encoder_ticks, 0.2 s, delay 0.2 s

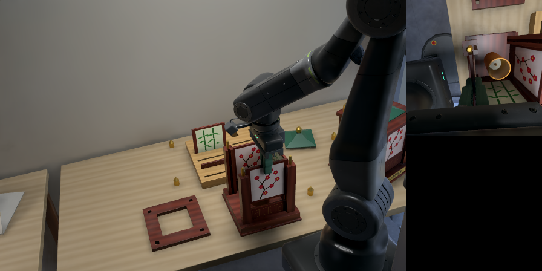R joints -36 7 121 0 53 -51, 303 100 201, 0 0 -100, 100 -6 0, 5. Torso joints 450. Camera -479 452 899, 80 -20 -56, -31 -95 -10
1634,2123,3423,2051,2648,1473,5,450

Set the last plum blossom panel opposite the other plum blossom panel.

1632,2155,3444,2051,2593,1475,0,450
